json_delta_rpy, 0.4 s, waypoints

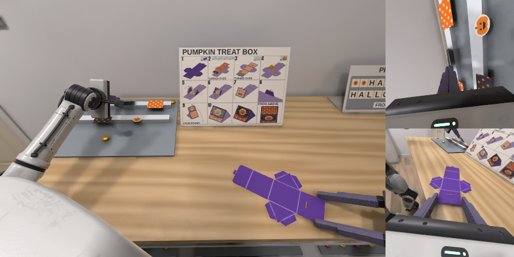R 491 -148 18, -1 85 -53, 100 1 0, 75. L 516 651 70, 67 46 -58, -51 -27 -81, 0. Base. Head 31 43. Camera 141 43 499, 63 38 -68, 52 -86 0

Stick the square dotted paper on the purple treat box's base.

{"right": {"position": {"x": 0.0, "y": -0.1, "z": -0.2}, "grip": 0.55}, "left": {"position": {"x": -14.0, "y": -153.1, "z": 24.6}, "rotation": {"roll": 4.1, "pitch": -6.0, "yaw": -25.5}}, "base": {"forward": 0.0, "left": 0.1, "turn_left": 0.0}, "head": {"pan": -0.1, "tilt": 0.0}}
